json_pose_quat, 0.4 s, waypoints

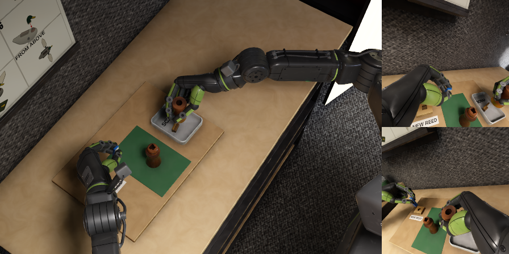R 555 -163 886, 7 79 -61, 100 -9 -1, 0, tips 15 38 123, 24 52 124, 6 52 124, -10 45 57, -22 42 51. L 619 -9 894, 0 -78 -62, -99 10 -12, 1, tips 15 -40 125, 24 -56 125, 6 -56 125, -10 -41 57, -22 -41 52. Base. Camera 201 418 2006, 23 -44 -86, -86 -51 3
{"right": {"position": [0.555, -0.163, 0.886], "rotation": [0.300, -0.663, -0.604, -0.324], "gripper": 0.000, "thumb": [0.015, 0.038, 0.123], "index": [0.024, 0.052, 0.124], "middle": [0.006, 0.052, 0.124], "ring": [-0.010, 0.045, 0.057], "little": [-0.022, 0.042, 0.051]}, "left": {"position": [0.619, -0.009, 0.894], "rotation": [0.283, 0.585, -0.685, 0.329], "gripper": 0.001, "thumb": [0.015, -0.040, 0.125], "index": [0.024, -0.056, 0.125], "middle": [0.006, -0.056, 0.125], "ring": [-0.010, -0.041, 0.057], "little": [-0.022, -0.041, 0.052]}, "base": [0.000, 0.000, 0.000]}

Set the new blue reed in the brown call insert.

{"right": {"position": [0.556, -0.164, 0.886], "thumb": [0.013, 0.047, 0.120], "index": [0.023, 0.050, 0.123], "middle": [0.005, 0.050, 0.123], "ring": [-0.010, 0.044, 0.057], "little": [-0.021, 0.041, 0.051]}, "left": {"position": [0.570, -0.079, 0.906], "rotation": [0.195, 0.581, -0.723, 0.319], "gripper": 0.000, "thumb": [0.016, -0.055, 0.119], "index": [0.022, -0.048, 0.123], "middle": [0.006, -0.050, 0.122], "ring": [-0.010, -0.042, 0.056], "little": [-0.022, -0.042, 0.051]}}
